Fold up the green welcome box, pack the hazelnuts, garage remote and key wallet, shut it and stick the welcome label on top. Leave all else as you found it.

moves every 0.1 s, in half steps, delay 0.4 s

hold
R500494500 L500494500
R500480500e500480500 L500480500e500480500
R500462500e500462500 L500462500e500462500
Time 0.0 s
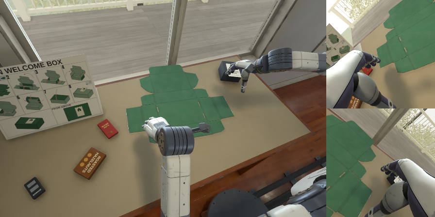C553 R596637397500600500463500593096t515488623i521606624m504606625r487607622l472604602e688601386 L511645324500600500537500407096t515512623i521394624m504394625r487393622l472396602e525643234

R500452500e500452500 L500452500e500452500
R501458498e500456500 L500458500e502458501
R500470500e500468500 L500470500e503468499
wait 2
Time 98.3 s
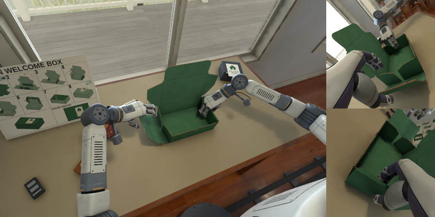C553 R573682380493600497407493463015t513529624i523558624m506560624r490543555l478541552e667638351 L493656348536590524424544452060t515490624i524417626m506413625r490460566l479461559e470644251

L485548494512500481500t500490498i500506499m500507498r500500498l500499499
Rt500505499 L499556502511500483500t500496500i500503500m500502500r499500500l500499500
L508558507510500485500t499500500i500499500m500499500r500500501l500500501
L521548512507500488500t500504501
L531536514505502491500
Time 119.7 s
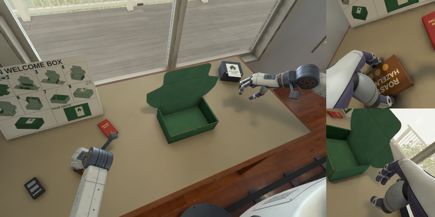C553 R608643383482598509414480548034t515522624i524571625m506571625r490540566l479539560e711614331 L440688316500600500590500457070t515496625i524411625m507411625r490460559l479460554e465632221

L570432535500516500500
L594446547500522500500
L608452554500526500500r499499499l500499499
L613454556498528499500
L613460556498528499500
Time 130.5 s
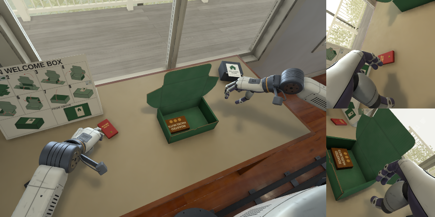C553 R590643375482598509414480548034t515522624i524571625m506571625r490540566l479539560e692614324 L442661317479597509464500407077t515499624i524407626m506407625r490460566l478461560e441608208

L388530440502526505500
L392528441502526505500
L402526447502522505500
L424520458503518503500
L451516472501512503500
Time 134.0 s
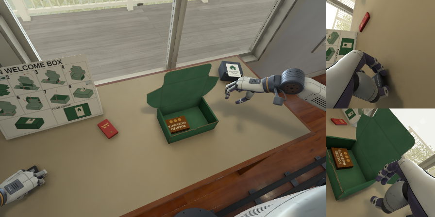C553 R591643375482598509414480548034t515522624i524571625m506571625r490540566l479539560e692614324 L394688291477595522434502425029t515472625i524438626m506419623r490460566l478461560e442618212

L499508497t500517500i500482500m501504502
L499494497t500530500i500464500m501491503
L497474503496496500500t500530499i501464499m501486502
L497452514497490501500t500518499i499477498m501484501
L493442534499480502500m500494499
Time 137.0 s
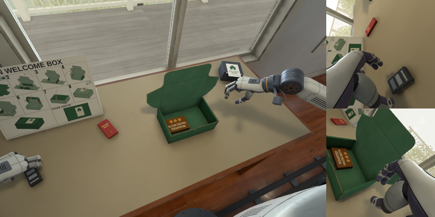C553 R590643376482598509414480548034t515522624i524571625m506571625r490540566l479539560e692614324 L388676302480595524423500436077t515499624i524407625m507407625r490460566l478461560e441622231

L500548500500496500500t500495500i500505500m500505500
L500534500t500495500i500505500m500505500
L500518500t500495500i500505500m500505500
L500508500t500496500i500505500m500505500
Lt500496500i500505500m500505500
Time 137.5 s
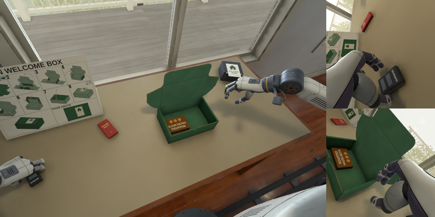C553 R590643375482598509414480548034t515522624i524571625m506571625r490540566l479539560e692614324 L388687301479595522427500432061t515491624i524415625m507415625r490460566l478461560e442626231

L498506499t500496500i500505500m500505500
Lt500496500i500505500m500505500
L497508497t500496500m500505500
L497508497499500502500t500496500i500505500m500505500
Lt500501500m500501500
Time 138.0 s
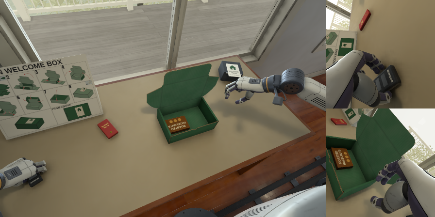C553 R591643375482598509414480548034t515522624i524571625m506571625r490540566l479539560e692614324 L389689302479595523427501431049t515485624i523419625m506423625r490460566l478461560e443627232

Lt500494500i500504500m500504499r500500499l501500499
Lt501485497i500508499m500507497r500500497l501500497
Lt501478495i499511498m499510496
Lm499511497r500500497l501500497
Lt500481496i500508499m499516496r500500497l501500497
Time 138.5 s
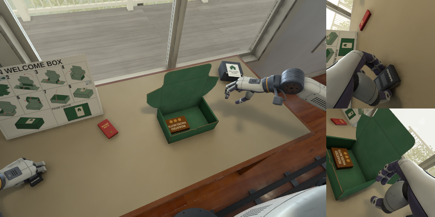C553 R591643375482598509414480548034t515522624i524571625m506571625r490540566l479539560e692614324 L389689302479595523427501431045t515483624i523419625m506426626r490460566l478461560e443627231

L498500499r500500497
L498488499r500500497l500500498
L498466499r500500497l500500498e493478484
L504438501t499483496i500504500m500512496l500500498
L521426508500502500500t499486497i500502500m500511497r500499497l500499498
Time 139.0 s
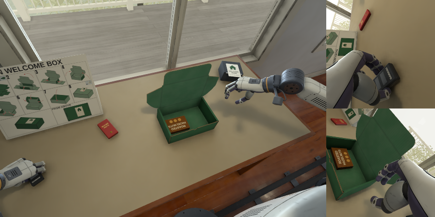C553 R591643375482598509414480548034t515522624i524571625m506571625r490540566l479539560e692614324 L388689302479595523427501431039t516479624i523425625m506426626r490460561l479461555e443627231

L547430518500504500500
L574442531500506500500l500499499
L598456540500508500500t499485497i500503500r500499499l500499499
L615462546501508498500t499483496i500504499m500513496
L623466549501508498500t499481495i500506499r499499499l500499499e499480476
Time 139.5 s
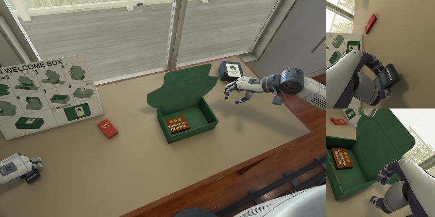C553 R590643375482598509414480548034t515522624i524571625m506571625r490540566l479539560e692614324 L392676303479595523427500432039t516480624i523425625m506426626r490460558l479460552e441621224

L622468551501510498500t499480495m500514495r499499499l500499499e497482490
L622468551500510500500e499494504
L622468551500510500500r500498499e499504513
L622470551501510498500t500483497i500504500m500513496
L620476550501510498500t499486498i500502500m500511497
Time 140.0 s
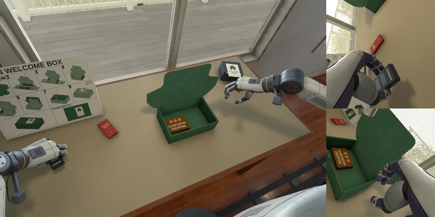C553 R590643375482598509414480548034t515522624i524571625m506571625r490540566l479539560e692614324 L419666314480595524422500437039t515480624i523425625m506426626r490458556l478459551e440616217

L619482552501508498500
L615490553500508500500t499486497
L615496553501508498500
L614498555503508499500
L614502555501508498500
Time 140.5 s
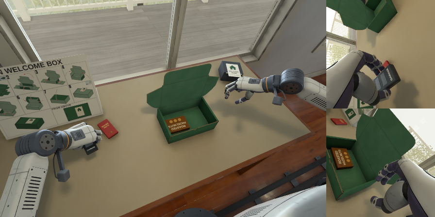C553 R590643375482598509414480548034t515522624i524571625m506571625r490540566l479539560e692614324 L449660327482595525417499444039t515480624i524425625m506426626r490457556l478458551e441619223

L612502554500506500500e519528580
L614502555500506500500
L614502555502508501500
L614502555500508500500t500485497
L613502552500508500500
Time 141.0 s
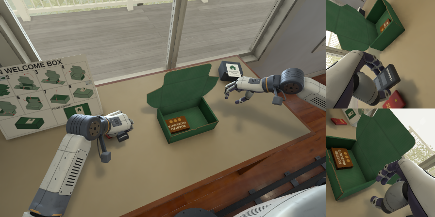C553 R590643375482598509414480548034t515522624i524571625m506571625r490540566l479539560e692614324 L477660340484595526414500449039t515480624i524425625m506426626r490457556l478458551e444628241

L614502555501506498500
L614502555503506499500
L613502552500508500500t501484497
L615502553500508500500t501482496i499504499m500513496
L612502554500506500500t501480495i499505499m500514495
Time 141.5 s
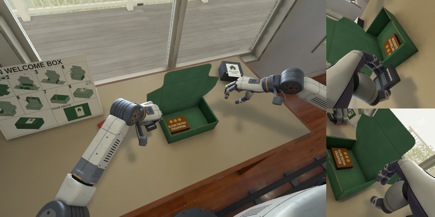C553 R590643376482598509414480548034t515522624i524571625m506571625r490540566l479539560e692614324 L505660354486595527411500454039t515480624i524425625m506426626r490457556l478458551e453634263

L612502554502506501500t500482496i499504499m499513496
L612502554502508501500t501480495i500505499m499514495
L608504552503508499500t501479495
L604510548501506498500
L580520537500504500500
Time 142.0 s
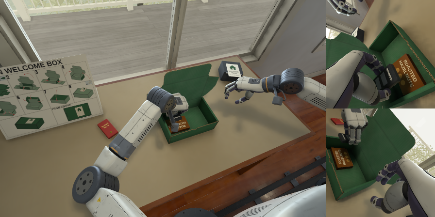C553 R590643376482598509414480548034t515522624i524571625m506571625r490540566l479539560e692614324 L533661368487595528409500459039t515480624i523425625m507426626r490457556l478458551e470636284

L550532521
L521532508
Lt500483496i499503500m500513496
L500504500t499486497i500502500m500511497
hold
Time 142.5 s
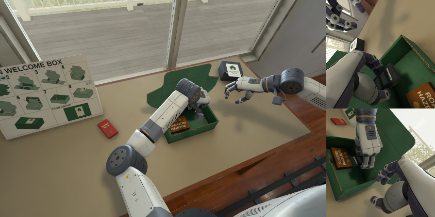C553 R591643376482598509414480548034t515522624i524571625m506571625r490540566l479539560e692614324 L555665378488595528407499464039t516480624i524425625m506426625r490457556l478458551e487636297

hold
hold
L498520499
L498540499e498512493
L500562500
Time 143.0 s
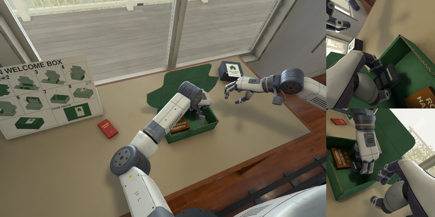C553 R590643376482598509414480548034t515522624i524571625m506571625r490540566l479539560e692614324 L556667378489595529407500464039t515480624i524425625m507426626r490457556l478458551e488638297

L500566500
L501568498
L500562500
L500550500
L500538500
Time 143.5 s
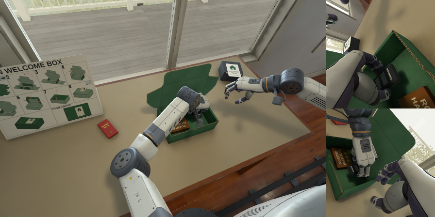C553 R590643376482598509414480548034t515522624i524571625m506571625r490540566l479539560e692614324 L556677378489595528407500464039t515480624i524425625m507426626r490457556l478458551e488641295

L500520500
hold
Lt500483496m500512496
Lt500481496i500504500m499513496
Lt500479495i499505499m499514495
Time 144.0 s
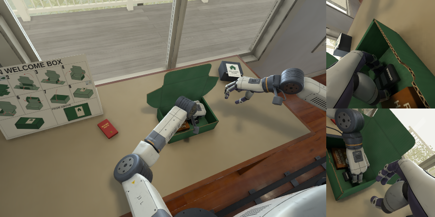C553 R590643375482598509414480548034t515522624i524571625m506571625r490540566l479539560e692614324 L556688378489595529407500464039t515480624i524426625m507426626r490457556l478458551e490646293

Lt500489498i500503500m500507498
Lt500501500i501500500m501500500
Lt500502500i501497500m501498500
Lt500504500i500495500m500496500
Lt500509500i500489500m500489500r500501502l500501501
Lt500510500i500487501r500504504l501502505
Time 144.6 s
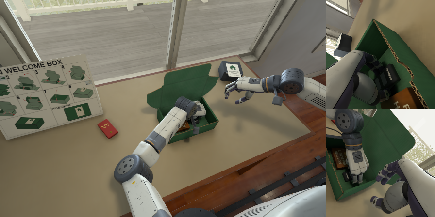C553 R590643375482598509414480548034t515522624i524571625m506571625r490540566l479539560e692614324 L556688378489595529407501464039t515480624i523426625m506426626r490457556l478458551e490646292

Lt500510500i501486501m500494500r500501505l500501504
Li501489501r500501503l501502504
Lt500506500i501492500m499501500r500500506l500501504
Lt501506500l501501504
L498504499l500499503
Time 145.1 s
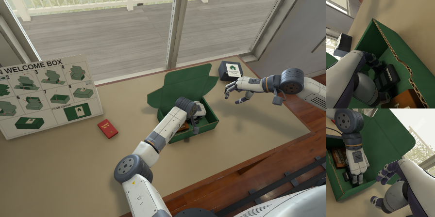C553 R590643375482598509414480548034t515522624i524571625m506571625r490540566l479539560e692614324 L556688378489595529407500464057t515488624i523417625m507415626r490459558l478460553e490646292

L498502499r500500502l501500502
Li501500500
Li501501499
L498476499t502503499i501502499
L498432499i500502500
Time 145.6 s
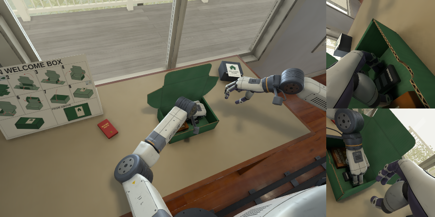C553 R590643375482598509414480548034t515522624i524571625m506571625r490540566l479539560e692614324 L556688379489595529407500464064t514491624i523409626m506416626r490460565l478461559e490646293

L500394500t501500500i500505501
L500384500t499497501
L500400500t499496500
L500428500t499497500
L500460500
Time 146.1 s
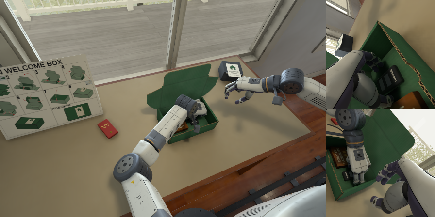C553 R590643376482598508414480548034t515522624i524571625m506571625r490540566l479539560e692614324 L556680378489595529407500464066t516495624i524411625m506416626r490460566l479461560e488642295

L500484500
L500496500
hold
hold
L484500492498500499500t500512500i499488499m500488499
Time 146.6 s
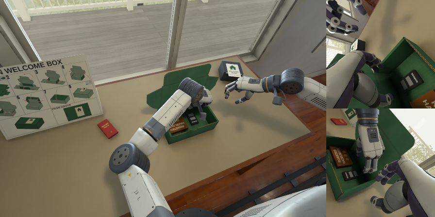C553 R590643376482598509414480548034t515522624i524571625m506571625r490540566l479539560e692614324 L556662378489595529407500464060t515491624i524415626m506416626r490460566l479461560e487635298

L462498481494498498500t500513500i499487499m500486499
L424496462491496495500i500489500m500488500
L396494447486494492500t500505500i500496500e418500445
L375496435482492491500
L369494433481492493500
L366496429479492492500
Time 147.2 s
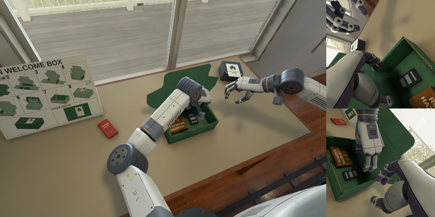C553 R590643376482598509414480548034t515522624i524571625m506571625r490540566l479539560e692614324 L551661376489596526407500463082t515501624i523404625m506405625r490460566l479461560e482636294

L366494431479492492500
L364496435481490493500
L364496441483490494500
L362496453487488495500
L358496469490486494500
